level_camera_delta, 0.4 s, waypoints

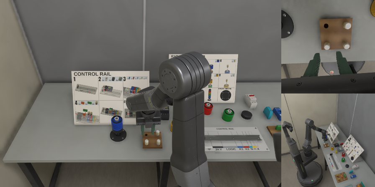R 37 810 681, 0 100 0, 100 0 6, 36. Base. Camera 918, 0 64 77, 100 0 0

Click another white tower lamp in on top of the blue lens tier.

R497565500500488500500 B500500500
